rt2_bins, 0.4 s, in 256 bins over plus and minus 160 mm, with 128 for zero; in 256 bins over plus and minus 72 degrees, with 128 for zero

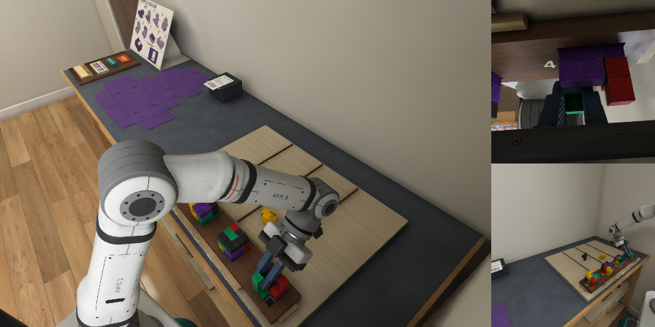R 331 -196 68, -69 17 -70, -24 -97 0, 18. Camera 89 -397 725, 54 49 -69, 62 -78 -6

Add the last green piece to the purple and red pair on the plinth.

0 129 128 129 127 128 128 177
